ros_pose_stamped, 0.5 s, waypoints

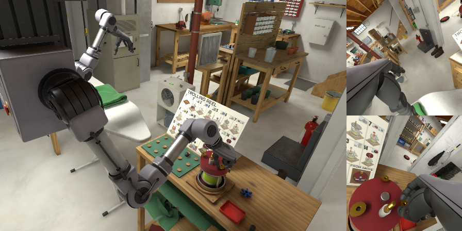R 519 -419 160, 1 2 -100, 82 -57 0, 16, tips 16 33 124, 22 62 124, 5 64 125, -11 40 59, -27 38 54. L 593 425 416, 0 0 -100, -100 0 0, 96, tips 15 12 123, 26 -105 124, 5 -106 125, -16 -106 122, -40 -102 103. Base. Camera -148 -771 805, 61 60 -51, 73 -68 7
right_pose: {position: {x: 0.5187, y: -0.4191, z: 0.1602}, orientation: {x: -0.886, y: -0.464, z: -0.008, w: 0.004}}
right_gripper: {position: 0.0156}
right_thumb: {thumb_x: 0.0157, thumb_y: 0.0326, thumb_z: 0.1236}
right_index: {index_x: 0.0218, index_y: 0.0621, index_z: 0.1241}
right_middle: {middle_x: 0.0050, middle_y: 0.0642, middle_z: 0.1247}
right_ring: {ring_x: -0.0115, ring_y: 0.0402, ring_z: 0.0588}
right_little: {little_x: -0.0271, little_y: 0.0375, little_z: 0.0541}
left_pose: {position: {x: 0.5927, y: 0.4250, z: 0.4159}, orientation: {x: -0.707, y: 0.707, z: 0.000, w: 0.001}}
left_gripper: {position: 0.0960}
left_thumb: {thumb_x: 0.0150, thumb_y: 0.0120, thumb_z: 0.1231}
left_index: {index_x: 0.0259, index_y: -0.1054, index_z: 0.1244}
left_middle: {middle_x: 0.0050, middle_y: -0.1062, middle_z: 0.1253}
left_ring: {ring_x: -0.0161, ring_y: -0.1064, ring_z: 0.1217}
left_little: {little_x: -0.0397, little_y: -0.1020, little_z: 0.1032}
base: {forward: 0.0000, left: 0.0000, turn_left: 0.000}

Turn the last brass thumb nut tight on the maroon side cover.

right_pose: {position: {x: 0.5185, y: -0.4193, z: 0.1602}, orientation: {x: -0.928, y: -0.373, z: 0.000, w: 0.002}}
right_gripper: {position: 0.0191}
right_thumb: {thumb_x: 0.0150, thumb_y: 0.0305, thumb_z: 0.1238}
right_index: {index_x: 0.0219, index_y: 0.0639, index_z: 0.1242}
right_middle: {middle_x: 0.0050, middle_y: 0.0648, middle_z: 0.1247}
right_ring: {ring_x: -0.0115, ring_y: 0.0402, ring_z: 0.0607}
right_little: {little_x: -0.0271, little_y: 0.0375, little_z: 0.0554}
left_pose: {position: {x: 0.5927, y: 0.4245, z: 0.4153}, orientation: {x: -0.707, y: 0.707, z: 0.000, w: 0.000}}
left_thumb: {thumb_x: 0.0150, thumb_y: 0.0119, thumb_z: 0.1231}
